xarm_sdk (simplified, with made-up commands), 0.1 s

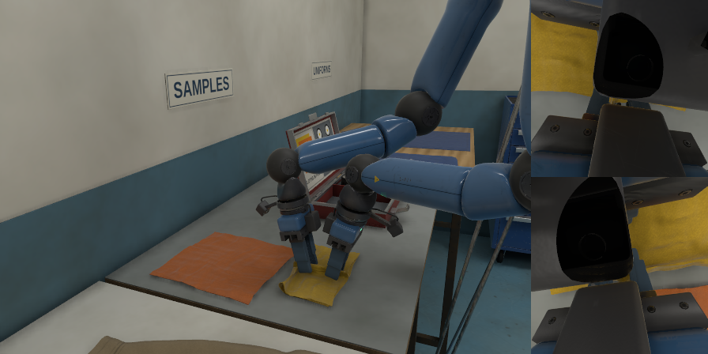R 419 23 17, -23 4 -97, 16 99 0, 26. L 358 31 17, 24 -4 -97, -17 -99 0, 26. Base. Camera 257 830 457, 29 -92 -28, -96 -29 -3
right.set_servo_cartesian([419.3, 22.5, 16.6, -180.0, -13.6, 170.5])
right.set_gripper_position(238)
left.set_servo_cartesian([357.6, 31.4, 17.0, 179.9, -14.1, -9.6])
left.set_gripper_position(239)
base.move(0.0, 0.0, 0.0)

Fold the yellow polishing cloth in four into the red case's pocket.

right.set_servo_cartesian([418.5, 21.7, 12.3, -179.8, -14.0, 170.5])
right.set_gripper_position(236)
left.set_servo_cartesian([357.7, 32.4, 12.8, 179.9, -14.0, -9.6])
left.set_gripper_position(237)
base.move(0.1, 0.1, 0.0)
